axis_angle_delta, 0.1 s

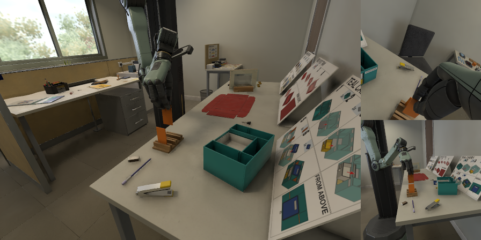R 367 381 955, -1 13 -99, 100 7 0, 0, tips 19 46 148, 30 62 150, 8 64 149, -13 52 68. Base. Camera 820 756 1154, -75 -52 -41, -55 84 -7

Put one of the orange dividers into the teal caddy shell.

position: -1.3 4.1 2.5; rotation: -0.10 -0.04 0.99 10.1; thumb: 0.2 1.3 -0.4; index: -0.2 -0.8 -0.3; middle: 0.0 -0.5 -0.2; ring: 0.0 0.0 0.0
